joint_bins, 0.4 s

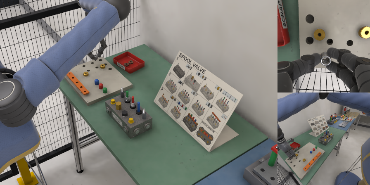R joints 107 -7 -112 80 -68 20 5, 748 258 66, 0 0 -100, -99 12 0, 10, tips 0 -16 176, 15 16 178, -15 16 178. Torso joints 670. Base. Camera -191 -1191 1174, 51 59 -63, 75 -66 0

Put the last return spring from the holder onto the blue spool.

130 141 130 145 127 124 131 0 128 128 128 128 128 128 128 128 128 128 128 128 128
